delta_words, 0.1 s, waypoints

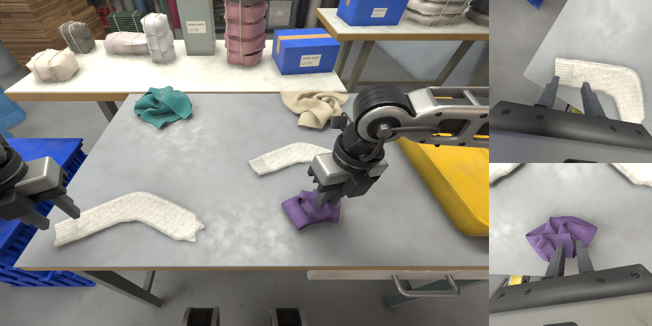R 169 372 227, -4 100 -1, 97 4 24, 20. L -346 360 183, -1 100 0, 90 0 44, 40. Base. Head 0 49. Camera 1157, 0 75 66, 100 0 0

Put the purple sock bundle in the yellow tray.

R up 23 away 1 cw 9 tipright 2 open 19 L right 1 B500500500 E500501
